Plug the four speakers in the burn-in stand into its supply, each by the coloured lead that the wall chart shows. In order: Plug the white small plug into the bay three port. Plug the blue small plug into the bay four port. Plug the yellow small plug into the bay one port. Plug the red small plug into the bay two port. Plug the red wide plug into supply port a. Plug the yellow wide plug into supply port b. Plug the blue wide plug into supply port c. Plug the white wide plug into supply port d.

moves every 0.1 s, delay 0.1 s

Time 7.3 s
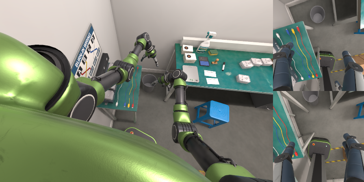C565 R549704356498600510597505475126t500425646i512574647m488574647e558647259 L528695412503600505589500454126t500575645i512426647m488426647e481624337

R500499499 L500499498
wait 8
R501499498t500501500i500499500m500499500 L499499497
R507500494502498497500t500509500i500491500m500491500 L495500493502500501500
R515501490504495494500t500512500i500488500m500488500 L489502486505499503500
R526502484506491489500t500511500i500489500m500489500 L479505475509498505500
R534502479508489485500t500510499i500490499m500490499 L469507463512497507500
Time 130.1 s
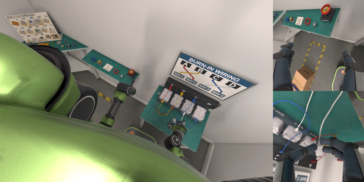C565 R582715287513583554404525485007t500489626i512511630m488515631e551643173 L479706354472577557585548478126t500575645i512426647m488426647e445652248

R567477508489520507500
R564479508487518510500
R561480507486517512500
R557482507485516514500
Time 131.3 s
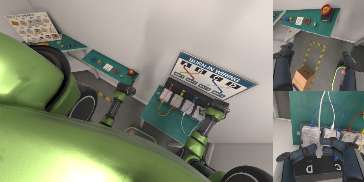C565 R629708301483598510408480534007t500489626i512511630m488515631e565654234 L479706354472577557585548478126t500575645i512426647m488426647e445652247

R522511513492507509500
R513510511
R507509510498502502500
R503507507
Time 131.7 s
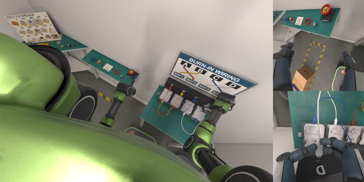C565 R634712305477597506411476539007t500489626i512511630m488515631e574651244 L479706354472577557585548478126t500575645i512426647m488426647e445652247

R501505505
hold
R500501501
hold
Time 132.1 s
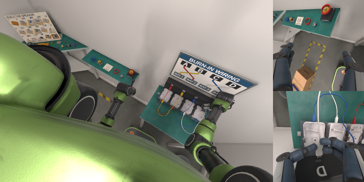C565 R634713307477597506411477539007t500489626i512511630m488515631e575650245 L479706354472577557585548478126t500575645i512426647m488426647e445652247

hold
hold
R501499502498501501500
R502498505497502503500
R504498507
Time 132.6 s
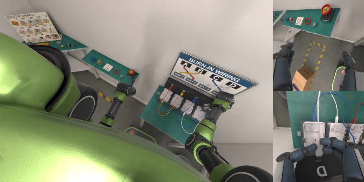C565 R635713308475597504412476541007t500489626i512511630m488515631e576650247 L479706354472577557585548478126t500575645i512426647m488426647e445652247

R505498508498501502500
R505499507
R505498508
R505497508
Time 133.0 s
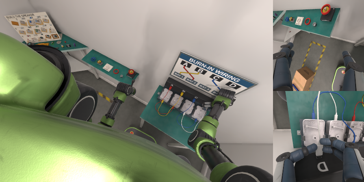C565 R636713310474597503413475542007t500489626i512511630m488515631e579648250 L479706354472577557585548478126t500575645i512426647m488426647e445652247

R506497510
R507497511
R507497511
R506497510
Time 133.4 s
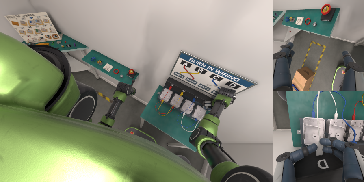C565 R638712312474596502413475542007t500489626i512511630m488516631e581646253 L479706354472577557585548478126t500575645i512426647m488426647e445652248

hold
hold
hold
R502497503
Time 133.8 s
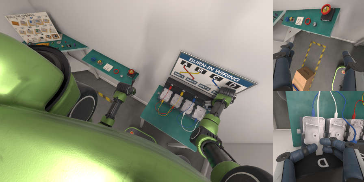C565 R638713312474596502413475542007t500489626i512511630m488516631e581646254 L479706354472577557585548478126t500575645i512426647m488426647e445652248

R500498500
R499498498
R498499498
R498499498
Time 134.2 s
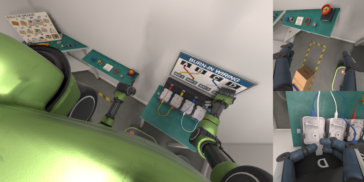C565 R637713311474597503413475542007t500489626i512511630m488515631e580647251 L479706354472577557585548478126t500575645i512426647m488426647e445652247

hold
hold
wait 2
Rt500510494i500491495m500488493
Rt500501499i500499498m500496497
